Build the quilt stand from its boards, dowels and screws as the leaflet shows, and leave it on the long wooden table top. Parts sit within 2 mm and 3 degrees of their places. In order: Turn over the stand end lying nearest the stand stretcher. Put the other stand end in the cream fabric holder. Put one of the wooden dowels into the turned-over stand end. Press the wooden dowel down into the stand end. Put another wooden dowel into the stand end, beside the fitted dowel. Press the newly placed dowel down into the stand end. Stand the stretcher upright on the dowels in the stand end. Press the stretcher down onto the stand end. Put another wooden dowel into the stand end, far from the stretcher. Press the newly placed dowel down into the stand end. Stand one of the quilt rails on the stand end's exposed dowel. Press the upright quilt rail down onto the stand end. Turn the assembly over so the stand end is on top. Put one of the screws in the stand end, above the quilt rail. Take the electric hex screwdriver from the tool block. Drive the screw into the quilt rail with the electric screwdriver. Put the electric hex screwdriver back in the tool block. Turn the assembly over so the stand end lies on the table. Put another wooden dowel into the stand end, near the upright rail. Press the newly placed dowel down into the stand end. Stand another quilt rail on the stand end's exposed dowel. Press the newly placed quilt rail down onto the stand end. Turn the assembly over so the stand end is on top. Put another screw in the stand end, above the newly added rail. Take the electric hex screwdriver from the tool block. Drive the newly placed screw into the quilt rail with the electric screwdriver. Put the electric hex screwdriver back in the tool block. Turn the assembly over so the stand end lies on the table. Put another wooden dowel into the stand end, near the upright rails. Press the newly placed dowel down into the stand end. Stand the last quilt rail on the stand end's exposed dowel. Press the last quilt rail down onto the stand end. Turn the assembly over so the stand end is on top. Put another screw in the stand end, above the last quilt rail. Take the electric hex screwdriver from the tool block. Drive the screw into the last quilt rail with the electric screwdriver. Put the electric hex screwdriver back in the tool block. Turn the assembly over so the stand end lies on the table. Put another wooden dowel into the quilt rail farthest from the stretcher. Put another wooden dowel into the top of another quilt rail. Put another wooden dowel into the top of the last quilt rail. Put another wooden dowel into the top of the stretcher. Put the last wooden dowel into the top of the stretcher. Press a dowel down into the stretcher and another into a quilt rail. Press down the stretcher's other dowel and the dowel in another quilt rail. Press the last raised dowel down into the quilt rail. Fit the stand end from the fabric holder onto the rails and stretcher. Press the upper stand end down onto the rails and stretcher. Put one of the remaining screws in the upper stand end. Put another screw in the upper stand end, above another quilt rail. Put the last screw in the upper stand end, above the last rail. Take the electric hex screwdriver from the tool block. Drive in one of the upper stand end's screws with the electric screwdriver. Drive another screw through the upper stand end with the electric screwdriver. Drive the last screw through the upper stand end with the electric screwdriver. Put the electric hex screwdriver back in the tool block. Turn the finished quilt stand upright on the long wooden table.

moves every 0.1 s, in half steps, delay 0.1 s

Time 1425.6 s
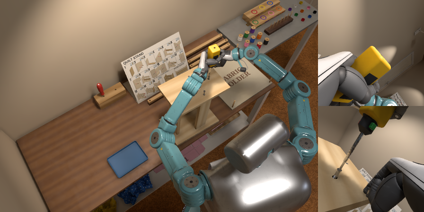C559 R564797489450586498417452528000t521544580i518544623m506544575e659785440 L572754474594492534534500406000t519461619i521449622m505460619e503805389

L499538514
L499538514
L501538514
L501538514
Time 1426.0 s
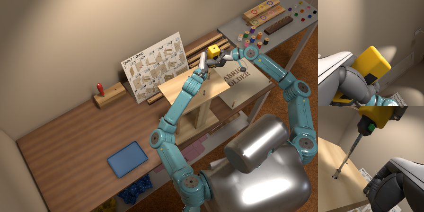C559 R564797489450586498417452528000t521544580i518544623m506544575e659785440 L572755474594492534534500406000t519461619i521449622m505460619e503805388

hold
L501538512
L501538512
hold
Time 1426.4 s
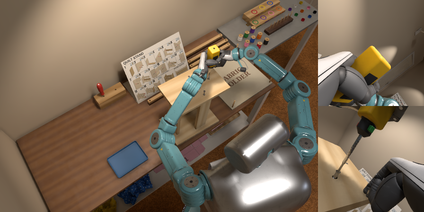C559 R564797489450586498417452528000t521544580i518544623m506544575e659785440 L572756474593492535535500406000t519461619i521449622m505460619e503806388

L501538514
L501538512
L501538512
hold
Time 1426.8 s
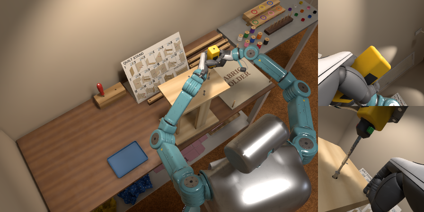C559 R564797489450586498417452528000t521544580i518544623m506544575e659785440 L572756474593492535535500406000t519461619i521449622m505460619e503806388

L501538512
L501538512
L501538512
L503538512
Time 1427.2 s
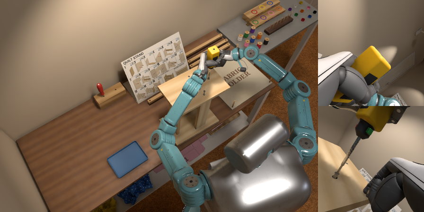C559 R564797489450586498417452528000t521544580i518544623m506544575e659785440 L572757474593492535535500406000t519461619i521449622m505460619e503807388

L503538512
L503538512
L501538512
L503538512
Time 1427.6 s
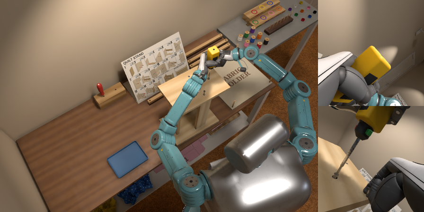C559 R564797489450586498417452528000t521544580i518544623m506544575e659785440 L572757474593492535535500406000t519461619i521449622m505460619e504807388

L503538512
L503538510
L503538510
L501540512
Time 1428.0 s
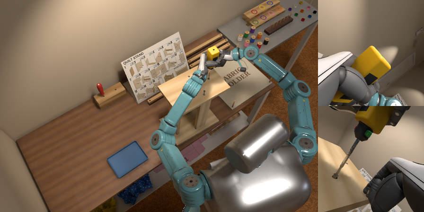C559 R564797489450586498417452528000t521544580i518544623m506544575e659785440 L572758474593492536536500407000t519461619i521449622m505460619e504808388

hold
hold
L503538510
L503538510
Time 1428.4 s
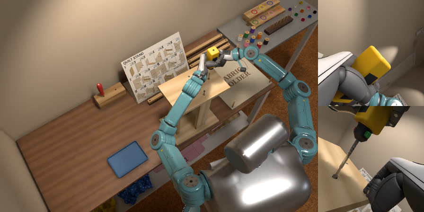C559 R564797489450586498417452528000t521544580i518544623m506544575e659785440 L572758474593492536536500407000t519461619i521449622m505460619e504808387

L505540510
hold
hold
L503538512
